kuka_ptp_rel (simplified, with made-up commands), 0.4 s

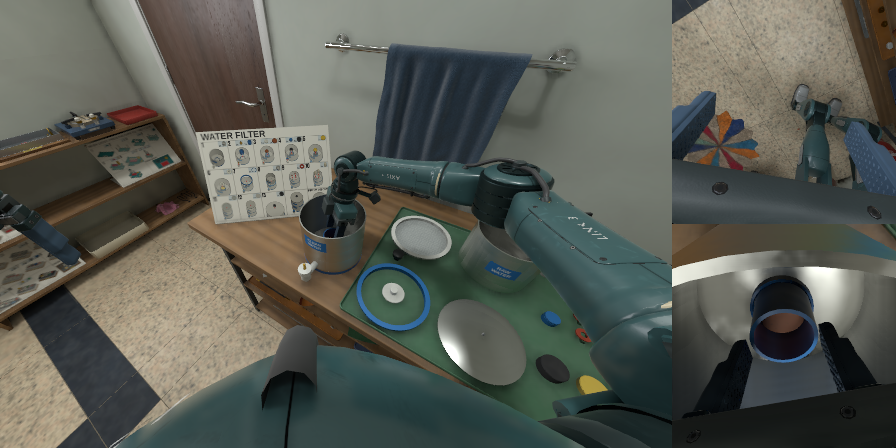R joints 80 18 -95 64 -86 71 124, 559 -68 87, -2 20 -98, -99 -16 -1, 58. L joints 108 84 -89 116 -80 106 -137, 351 398 304, 1 0 -100, 18 -98 0, 110. Torso joints 432. Base. Head -8 45. Camera 110 -11 563, 70 -10 -70, -14 -99 0

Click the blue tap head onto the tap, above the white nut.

R: PTP_REL {A1 5.91, A2 6.89, A3 1.64, A4 10.18, A5 1.26, A6 4.11, A7 10.50}
L: PTP_REL {A1 0.02, A2 -0.01, A3 0.02, A4 0.04, A5 0.02, A6 0.02, A7 0.06}
